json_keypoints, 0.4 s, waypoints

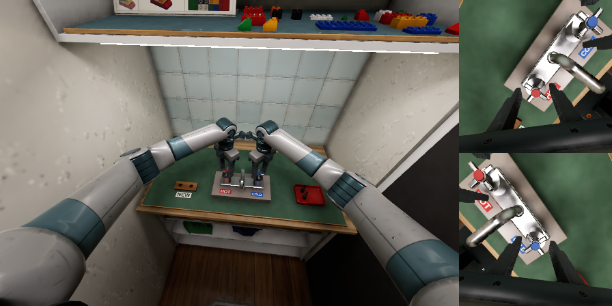R 698 -85 142, 0 0 -100, 70 -72 0, 59. L 700 76 142, 0 0 -100, -72 -70 0, 59. Base. Camera 140 8 820, 71 7 -70, 9 -100 0
{"right": {"points": [697.5, -85.5, 262.3, 670.3, -57.0, 142.3, 725.1, -113.3, 142.2]}, "left": {"points": [699.5, 75.6, 261.9, 671.7, 48.1, 141.8, 728.0, 103.0, 142.0]}, "base": [0.0, 0.0, 0.000]}

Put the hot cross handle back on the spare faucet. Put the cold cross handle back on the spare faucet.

{"right": {"points": [667.4, -116.9, 312.7, 640.1, -88.4, 192.8, 694.9, -144.7, 192.7]}, "left": {"points": [669.8, 107.7, 312.5, 641.9, 80.3, 192.4, 698.2, 135.1, 192.5]}, "base": [0.0, 0.1, 0.000]}
